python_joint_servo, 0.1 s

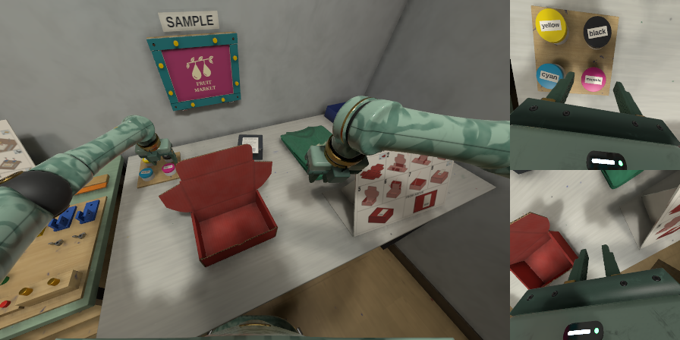R joints 94 47 -84 127 109 -111 115, 438 -170 1034, 31 0 -95, 1 -100 0, 26. L joints 74 34 -69 48 85 -80 48, 665 379 879, 29 8 -95, 20 -98 -2, 72. Torso joints 339. Base. Head 0 47. Camera 146 0 1375, 68 0 -73, 0 -100 0
right.servo_j([1.637, 0.814, -1.462, 2.222, 1.907, -1.943, 2.014])
right.gripper.move(0.026)
left.servo_j([1.291, 0.592, -1.199, 0.836, 1.488, -1.397, 0.837])
left.gripper.move(0.072)
torso.move(0.339)
base.move(0.000, 0.000, 0.000)
head.move(-0.002, 0.816)

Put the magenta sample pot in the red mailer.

left.servo_j([1.250, 0.523, -1.195, 0.700, 1.436, -1.281, 0.741])
